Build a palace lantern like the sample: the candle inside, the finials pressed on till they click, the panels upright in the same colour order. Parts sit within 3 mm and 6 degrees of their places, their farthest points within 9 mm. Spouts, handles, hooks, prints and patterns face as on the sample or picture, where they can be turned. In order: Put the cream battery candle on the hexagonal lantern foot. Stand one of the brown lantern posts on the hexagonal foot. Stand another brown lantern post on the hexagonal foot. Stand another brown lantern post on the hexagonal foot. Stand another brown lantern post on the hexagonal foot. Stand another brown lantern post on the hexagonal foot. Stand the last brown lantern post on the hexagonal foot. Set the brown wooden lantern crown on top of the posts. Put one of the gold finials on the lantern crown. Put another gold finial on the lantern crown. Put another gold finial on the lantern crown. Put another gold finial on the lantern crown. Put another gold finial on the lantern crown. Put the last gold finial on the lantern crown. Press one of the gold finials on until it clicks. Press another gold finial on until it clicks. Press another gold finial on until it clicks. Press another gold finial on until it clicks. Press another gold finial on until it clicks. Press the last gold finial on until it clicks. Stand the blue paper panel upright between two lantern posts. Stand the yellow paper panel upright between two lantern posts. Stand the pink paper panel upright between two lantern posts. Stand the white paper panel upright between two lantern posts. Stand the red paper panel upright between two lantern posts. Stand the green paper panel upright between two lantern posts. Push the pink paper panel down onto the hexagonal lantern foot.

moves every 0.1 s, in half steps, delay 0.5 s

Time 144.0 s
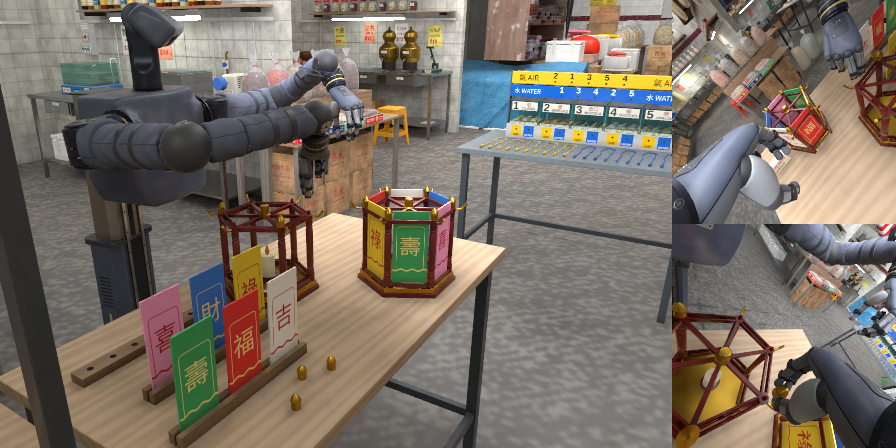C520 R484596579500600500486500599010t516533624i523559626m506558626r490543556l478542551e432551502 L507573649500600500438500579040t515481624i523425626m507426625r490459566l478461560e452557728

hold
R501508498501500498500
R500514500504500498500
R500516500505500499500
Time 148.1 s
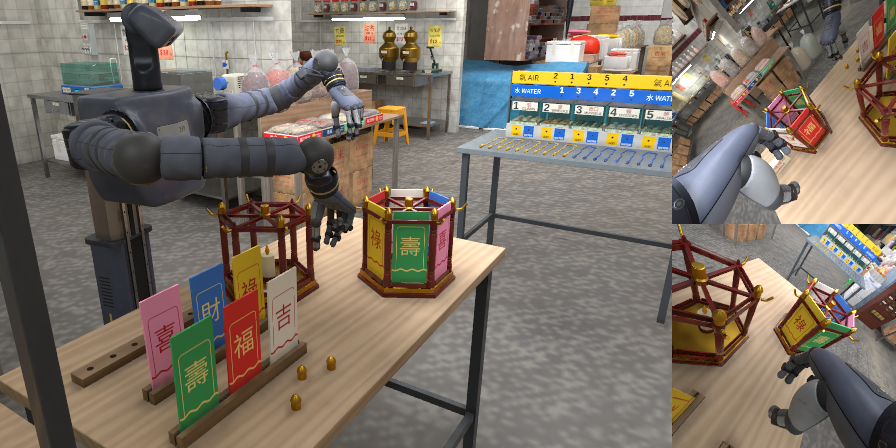C520 R494608528485599491550515585040t515519624i524575625m507574626r490540566l479539559e417552487 L507573648500600500438500579040t515481624i523425626m507426625r490459566l478461560e452557728

R499536402492534507500
R496536403492534507500
R492534405490534506500
R484534408490534506500e501508503
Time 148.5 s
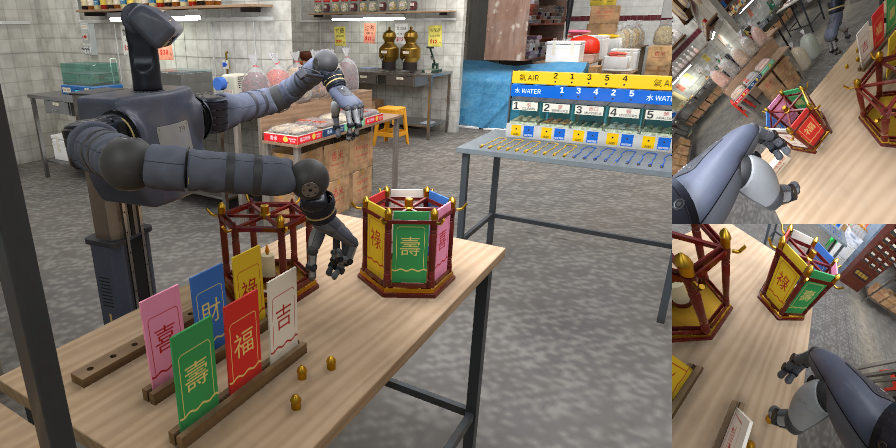C520 R494616506478597490570523568040t515519624i524575625m507574626r490540566l479539559e413554483 L507573648500600500438500579040t515481624i523425626m507426625r490459566l478461560e452557728

R467534414492532507500
R455534423492532507500
R456548440493526505500
R466560459494518503500
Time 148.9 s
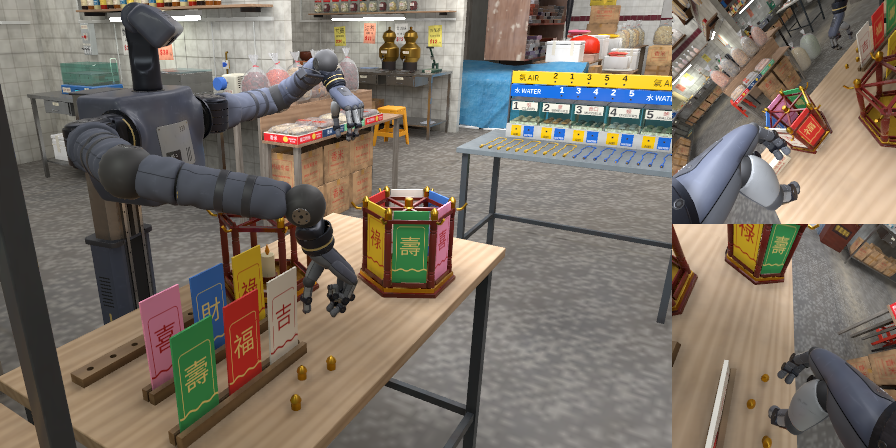C520 R493625482469595491585531543040t515519624i524575625m507574626r490540566l479539559e412557483 L507573648500600500438500579040t515481624i523425626m507426625r490459566l478461560e452557728

R482558480496510502500
R495544493
R502528501
R501516503
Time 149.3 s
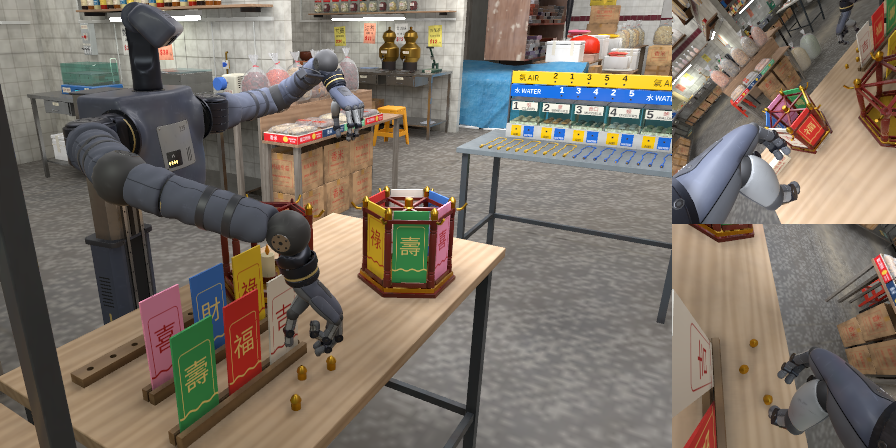C520 R486633464463593494591538519040t515519624i524575625m507574626r490540566l479539559e409559481 L507573648500600500438500579040t515481624i523425626m507426625r490459566l478461560e452557728

hold
hold
R500500500
hold
